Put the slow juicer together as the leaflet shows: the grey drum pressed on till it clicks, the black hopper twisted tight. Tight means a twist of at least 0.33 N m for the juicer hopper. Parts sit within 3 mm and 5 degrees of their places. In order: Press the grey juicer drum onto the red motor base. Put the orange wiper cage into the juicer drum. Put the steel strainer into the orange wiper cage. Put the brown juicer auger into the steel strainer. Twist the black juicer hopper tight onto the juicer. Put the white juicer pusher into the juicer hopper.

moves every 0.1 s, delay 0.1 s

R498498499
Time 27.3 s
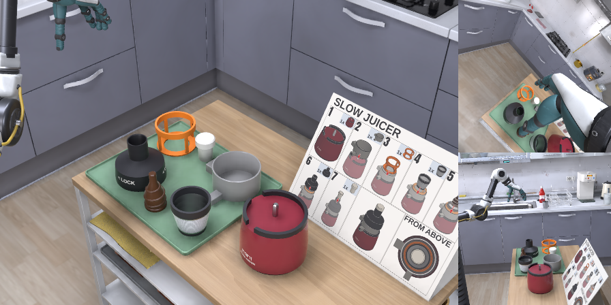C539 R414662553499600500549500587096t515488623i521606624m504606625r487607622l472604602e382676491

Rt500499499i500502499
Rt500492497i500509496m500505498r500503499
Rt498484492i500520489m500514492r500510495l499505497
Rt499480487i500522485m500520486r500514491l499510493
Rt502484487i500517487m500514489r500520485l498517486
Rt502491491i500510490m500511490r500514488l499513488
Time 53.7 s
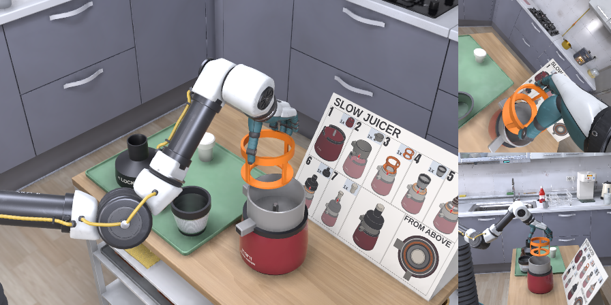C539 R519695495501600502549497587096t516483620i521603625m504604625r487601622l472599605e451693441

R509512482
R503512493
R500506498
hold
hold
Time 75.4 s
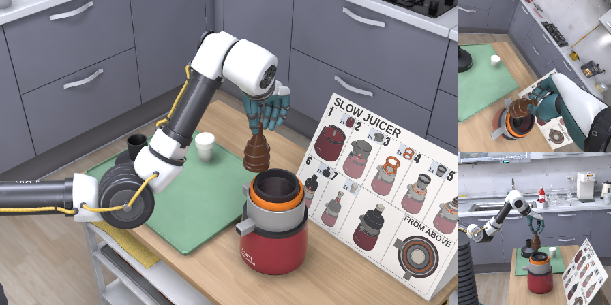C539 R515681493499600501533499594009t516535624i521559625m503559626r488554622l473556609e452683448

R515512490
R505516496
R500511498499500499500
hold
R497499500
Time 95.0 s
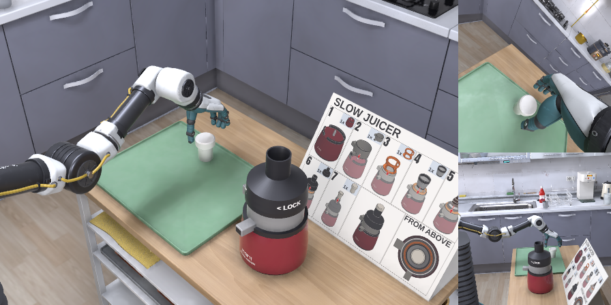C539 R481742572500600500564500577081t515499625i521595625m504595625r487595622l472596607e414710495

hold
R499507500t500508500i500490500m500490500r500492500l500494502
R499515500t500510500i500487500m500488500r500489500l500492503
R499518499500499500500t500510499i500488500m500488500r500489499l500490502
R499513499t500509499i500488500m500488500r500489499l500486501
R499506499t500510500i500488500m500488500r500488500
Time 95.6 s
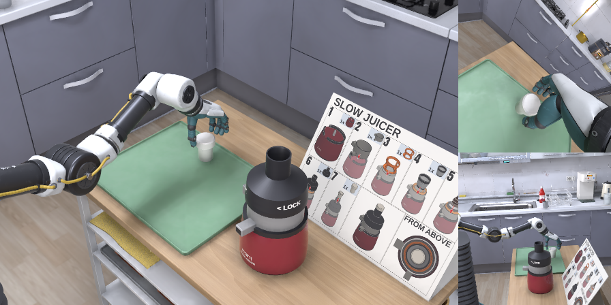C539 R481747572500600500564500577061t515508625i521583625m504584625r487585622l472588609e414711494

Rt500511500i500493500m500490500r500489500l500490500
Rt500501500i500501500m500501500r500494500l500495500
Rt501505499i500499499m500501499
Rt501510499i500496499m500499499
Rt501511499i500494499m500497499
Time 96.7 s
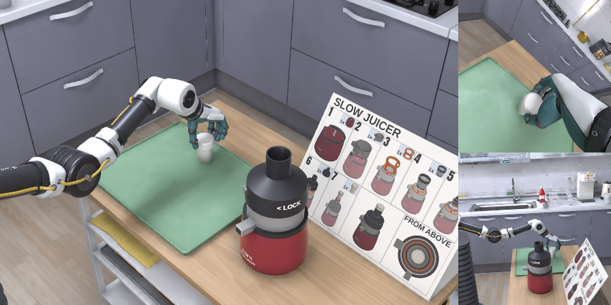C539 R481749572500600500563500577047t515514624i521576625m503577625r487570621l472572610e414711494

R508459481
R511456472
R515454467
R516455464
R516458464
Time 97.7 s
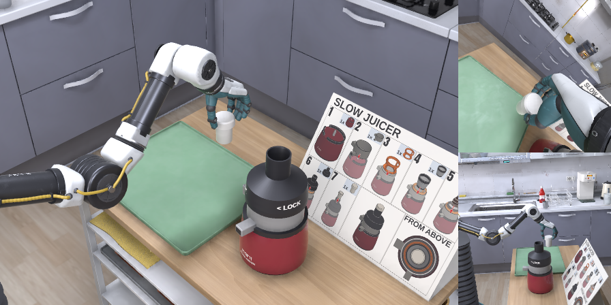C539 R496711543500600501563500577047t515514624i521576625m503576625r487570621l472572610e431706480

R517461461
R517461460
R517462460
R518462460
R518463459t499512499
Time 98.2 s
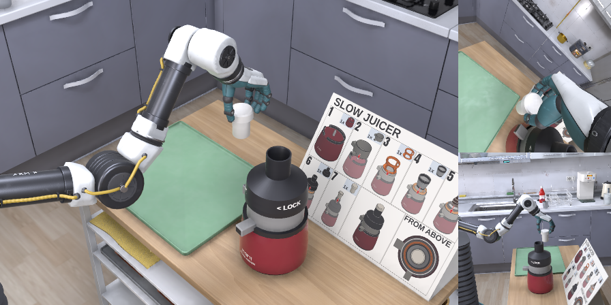C539 R505693525500600500563500577047t515514624i521576625m503576625r487570621l472572610e442695470

R518464458
R519466457
R519468456
R519476455
R518486457
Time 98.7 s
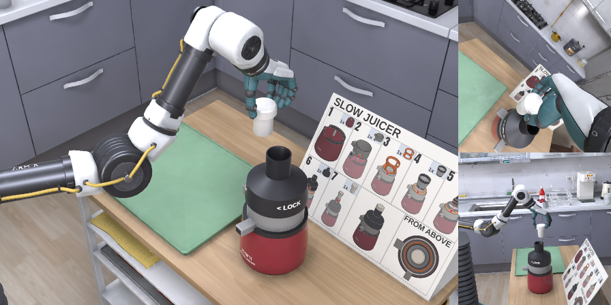C539 R516676503499600500563500577047t514514624i521576625m503577625r487570621l472572610e448680462

R512502470
R505513485
R500513495
R499505499
R498500500
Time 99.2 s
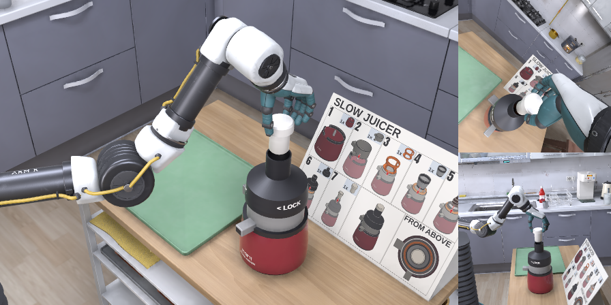C539 R523676488500600500563500577047t514514624i521576625m503577625r487570621l472572610e451679454

hold
hold
hold
hold
hold
R496498499t502512499
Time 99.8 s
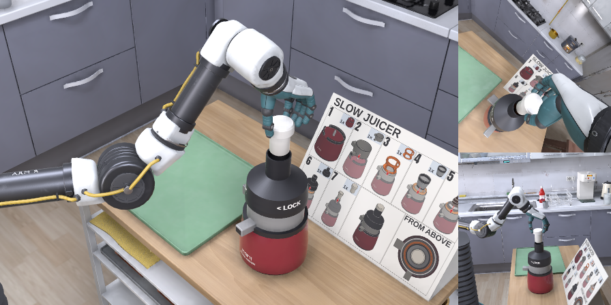C539 R523676488500600500563500577047t514514624i521576625m503577625r487570621l472572610e451679453

hold
hold
hold
R499506500499500500500
R500516502
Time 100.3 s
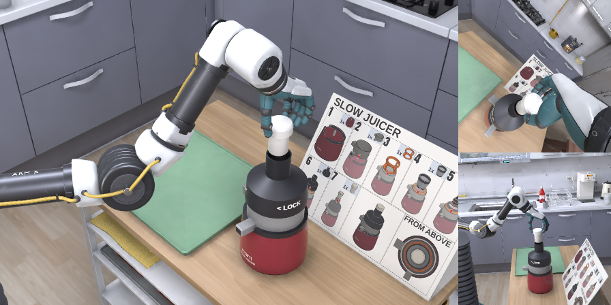C539 R523676488500600500563500577047t515514624i521576625m503576625r487570621l472572610e451680453

R500524501499500501500
R499525500
R498520499
R497514499
R497509499
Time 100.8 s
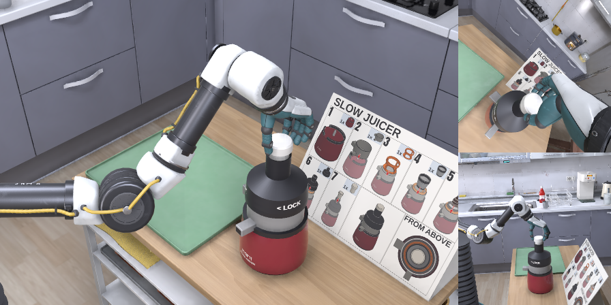C539 R523688489499600499563502577047t515514624i521576625m503576625r487570621l472572610e451687446

R498507500t499512498m501496499
hold
hold
hold
R498498499t501509500i500495500m501497500
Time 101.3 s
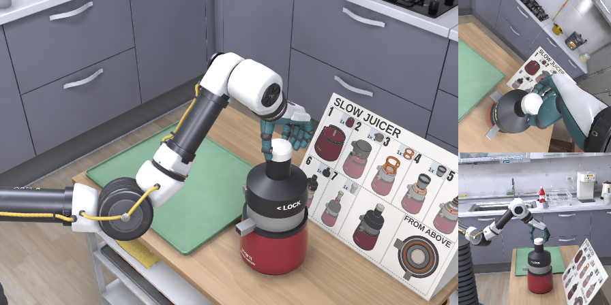C539 R523691489499600499563502577047t514514624i521576625m504577625r487570621l472572610e451689443

R498496499t500503500i500498500m500499500
R498490499t500499500i500501500m500501500r500501500l500501500
R498483500t500497500i500503500m500503500r500504500l500504500
R497476502t500495500i500505500m500505500r500506500l500506500
R495473505t501484500i500518500m500516500r500521501l500520498
R489475517t501488500i500515500r500521500l500518498
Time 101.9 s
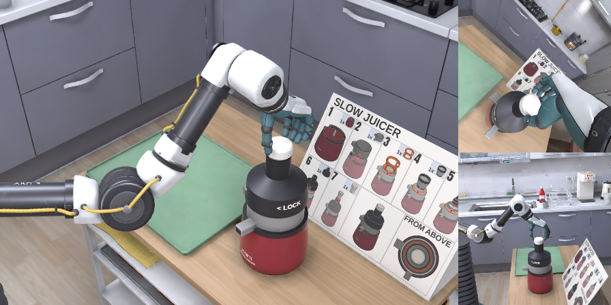C539 R523686489499600499563502577054t514510624i521579625m504580625r487573621l472575610e451686448

R485480530l501513498
R481487540t501499500
R480492544l500503499
R480494543
R482494538
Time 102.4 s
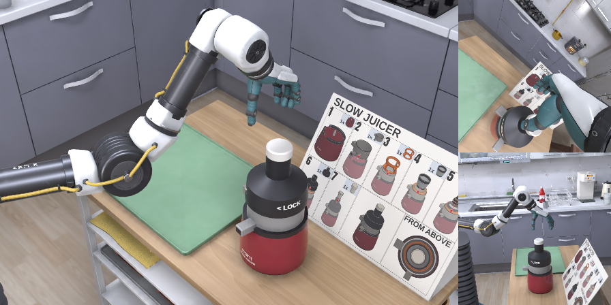C539 R516678505499600499563502577080t515499624i521594625m504594625r487594621l473594607e447681465

R486496528
R490497519
R494498510
hold
hold
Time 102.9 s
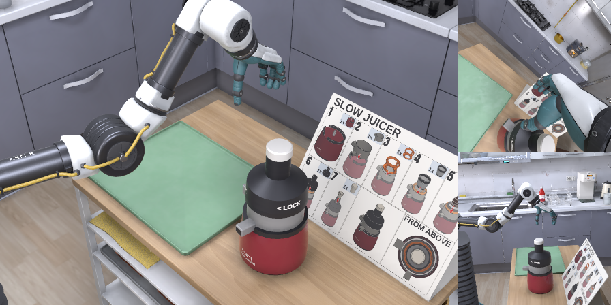C539 R511677519499600499563502577080t515499625i521594625m504594625r487594621l472596607e443679475

hold
hold
hold
hold
hold
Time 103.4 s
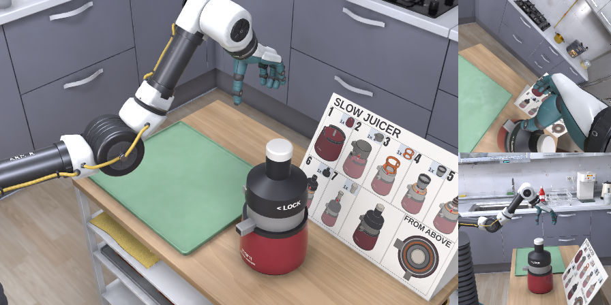C539 R511677519499600499563502577080t515499625i521594625m504594625r487594621l472596607e442679475

hold
hold
hold
hold
hold
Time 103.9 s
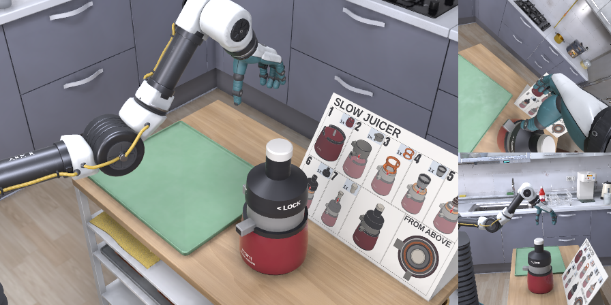C539 R511677519499600499563502577080t515499625i521594625m504594625r487594621l472596607e442679475

done
